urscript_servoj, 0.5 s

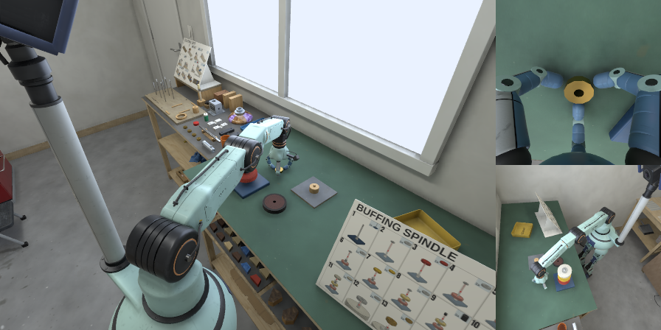R joints -14 79 26 -1 71 -136, 685 175 3, 0 0 -100, -87 49 0, 45, tips 0 -30 133, 26 15 133, -26 15 132. Torso joints 318. Base. Camera -147 -400 824, 58 54 -61, 64 -76 -6
servoj([-0.2472, 1.3839, 0.4466, -0.0211, 1.2400, -2.3759])
rq_move(175)
set_thumb([0.000, -0.030, 0.133])
set_index([0.026, 0.015, 0.133])
set_middle([-0.026, 0.015, 0.132])
set_torso([0.318])
set_base([0.000, 0.000, 0.0000])

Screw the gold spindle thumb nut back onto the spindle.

servoj([-0.2479, 1.3853, 0.4439, -0.0212, 1.2413, -2.3753])
rq_move(199)
set_thumb([0.000, -0.022, 0.133])
set_index([0.019, 0.011, 0.133])
set_middle([-0.021, 0.012, 0.132])
